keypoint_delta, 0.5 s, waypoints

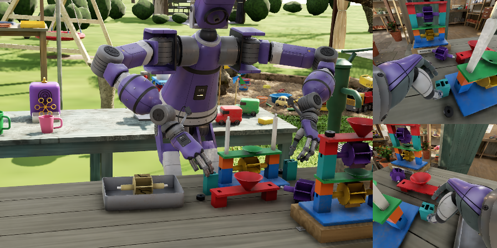R 80 577 1633, 46 87 19, 38 0 -92, 44, tips 15 17 125, 24 76 125, 6 76 125, -10 40 66. L 414 576 1811, -46 86 -19, -38 0 93, 44, tips 15 -17 124, 24 -76 125, 7 -76 125, -10 -40 66. Base. Camera 665, 1 25 97, 100 -4 0

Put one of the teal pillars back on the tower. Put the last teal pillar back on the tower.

R517533507504499491497499507t500505500i500495500m500495500r500500500 L483534492504500494496500509t500495500i500505500m500505500r500500501 B500500500
